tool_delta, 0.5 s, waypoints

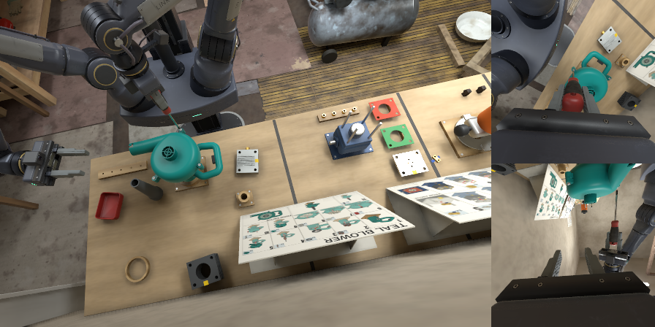R -489 552 222, 100 7 1, -1 1 100, 45. L -291 538 391, 0 100 -1, 62 0 -78, 32. Base. Camera 888, -10 93 34, 99 10 0

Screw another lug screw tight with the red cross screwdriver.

R500500500 L497500500500501366496 B500500500
